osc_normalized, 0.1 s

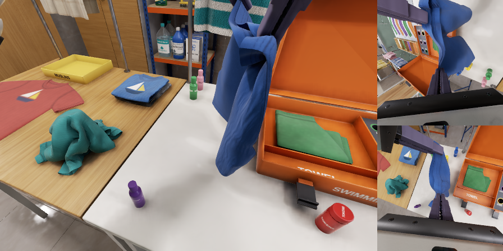R 379 -129 1123, 35 6 -93, -25 -96 -15, 3. L 531 -141 1131, 5 -68 -73, 25 71 -66, 3. Base. Head -5 42. Camera 153 -7 1178, 74 -7 -67, -9 -100 0

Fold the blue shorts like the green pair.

[0.000, 0.003, -0.001, 0.025, -0.004, -0.074, 1.00, 0.000, -0.034, 0.001, 0.003, -0.041, -0.059, 1.00, 0.000, 0.000, 0.000, 0.000, 0.000]
